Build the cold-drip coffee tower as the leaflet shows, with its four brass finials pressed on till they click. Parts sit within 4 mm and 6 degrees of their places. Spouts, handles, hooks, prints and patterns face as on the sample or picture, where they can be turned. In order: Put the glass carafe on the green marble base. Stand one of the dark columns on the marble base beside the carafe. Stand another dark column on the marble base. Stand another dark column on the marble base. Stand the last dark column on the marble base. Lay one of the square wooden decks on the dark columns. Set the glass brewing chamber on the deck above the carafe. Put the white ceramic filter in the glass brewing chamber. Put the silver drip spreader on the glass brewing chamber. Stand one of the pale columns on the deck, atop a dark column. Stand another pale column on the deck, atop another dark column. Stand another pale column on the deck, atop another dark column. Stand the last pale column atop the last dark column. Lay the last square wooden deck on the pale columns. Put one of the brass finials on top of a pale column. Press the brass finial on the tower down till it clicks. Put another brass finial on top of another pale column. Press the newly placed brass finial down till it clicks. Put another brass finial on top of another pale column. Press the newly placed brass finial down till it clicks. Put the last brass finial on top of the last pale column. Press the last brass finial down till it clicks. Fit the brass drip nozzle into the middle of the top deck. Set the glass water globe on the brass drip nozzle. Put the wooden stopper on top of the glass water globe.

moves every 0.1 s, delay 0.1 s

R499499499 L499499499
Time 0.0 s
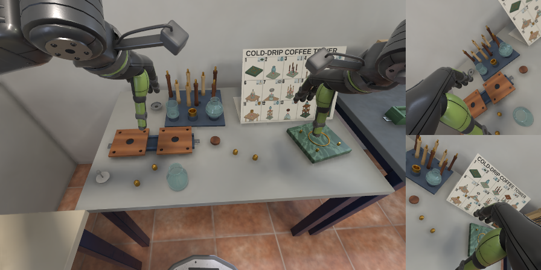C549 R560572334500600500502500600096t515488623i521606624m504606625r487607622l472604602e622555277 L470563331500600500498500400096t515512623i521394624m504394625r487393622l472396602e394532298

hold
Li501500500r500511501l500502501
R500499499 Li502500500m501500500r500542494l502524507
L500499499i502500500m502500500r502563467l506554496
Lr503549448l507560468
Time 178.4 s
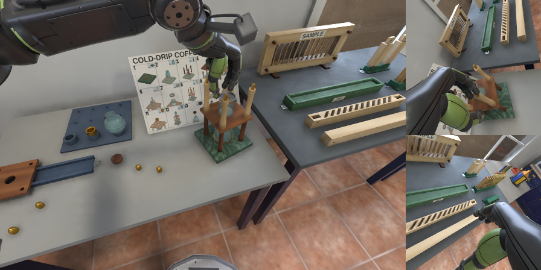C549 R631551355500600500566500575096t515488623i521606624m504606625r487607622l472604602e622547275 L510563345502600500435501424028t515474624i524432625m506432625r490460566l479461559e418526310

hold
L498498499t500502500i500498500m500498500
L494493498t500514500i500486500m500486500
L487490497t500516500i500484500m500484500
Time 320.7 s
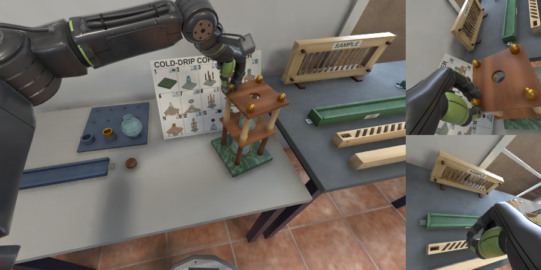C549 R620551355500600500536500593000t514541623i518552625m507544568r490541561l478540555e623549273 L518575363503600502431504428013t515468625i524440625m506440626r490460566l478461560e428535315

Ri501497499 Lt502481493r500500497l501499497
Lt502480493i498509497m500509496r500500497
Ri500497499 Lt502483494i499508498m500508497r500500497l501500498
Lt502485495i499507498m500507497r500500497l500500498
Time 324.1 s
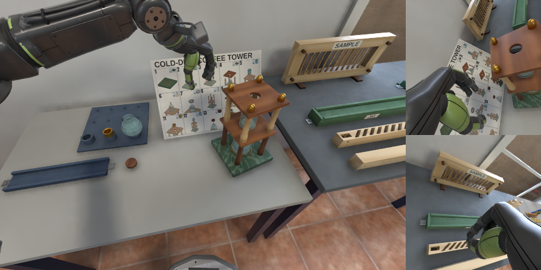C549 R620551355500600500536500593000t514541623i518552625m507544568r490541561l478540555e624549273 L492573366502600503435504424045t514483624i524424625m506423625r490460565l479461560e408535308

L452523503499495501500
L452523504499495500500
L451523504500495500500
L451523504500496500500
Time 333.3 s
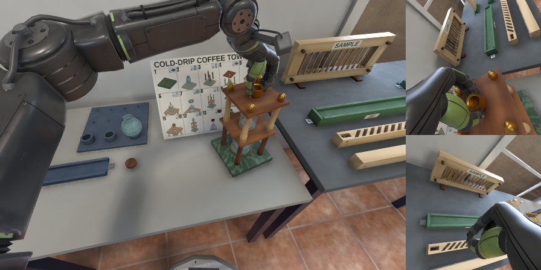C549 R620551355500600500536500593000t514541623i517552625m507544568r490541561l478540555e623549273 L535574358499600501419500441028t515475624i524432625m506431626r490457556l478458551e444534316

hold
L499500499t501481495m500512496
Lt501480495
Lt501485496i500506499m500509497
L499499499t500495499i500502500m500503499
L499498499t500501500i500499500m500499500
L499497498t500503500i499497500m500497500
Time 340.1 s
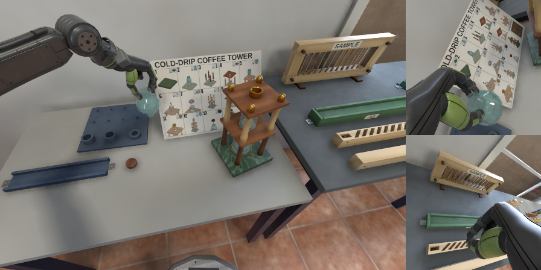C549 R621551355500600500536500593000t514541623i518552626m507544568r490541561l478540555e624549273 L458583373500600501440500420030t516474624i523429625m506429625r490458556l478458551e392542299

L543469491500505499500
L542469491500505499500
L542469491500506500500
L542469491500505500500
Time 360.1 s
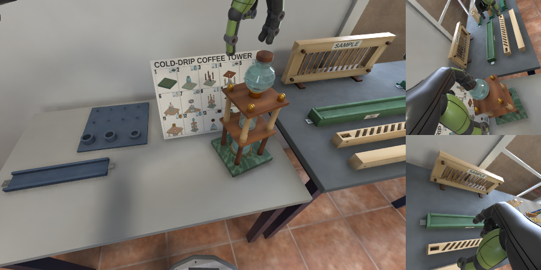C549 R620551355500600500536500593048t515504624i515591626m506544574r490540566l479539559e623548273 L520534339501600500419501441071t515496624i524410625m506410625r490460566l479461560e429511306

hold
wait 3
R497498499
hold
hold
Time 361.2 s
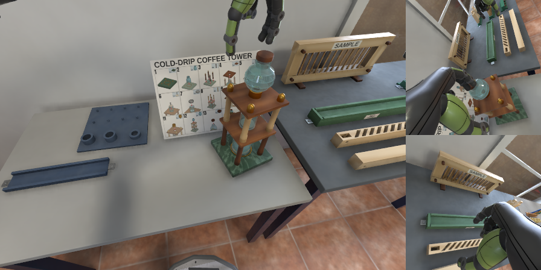C549 R620551355500600500536500593047t515504624i515589625m506544574r490540566l479539559e623548273 L520534339501600500419501441071t515496624i524410625m506410625r490460566l479461560e429511306

hold
hold
hold
hold
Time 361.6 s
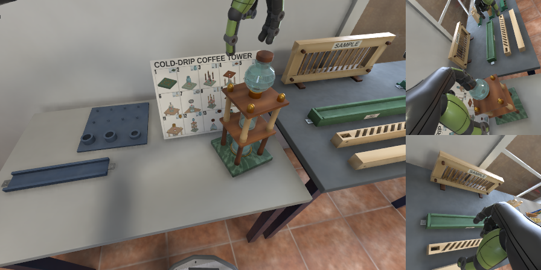C549 R620551355500600500536500593047t515504624i515589625m506544574r490540566l479539559e623548273 L520534339501600500419501441071t515496624i524410625m506410625r490460566l479461560e429511306

done
